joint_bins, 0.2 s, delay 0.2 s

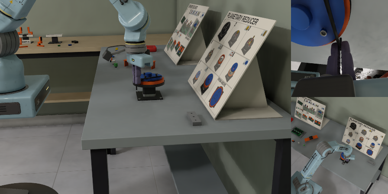R joints 25 36 7 106 -18 44 -48, 529 -169 72, 0 0 -100, 39 -92 0, 4. Torso joints 416. Camera 469 -1267 349, 8 95 -29, 100 -9 -2

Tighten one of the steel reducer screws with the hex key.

128 126 128 127 128 131 127 0 128
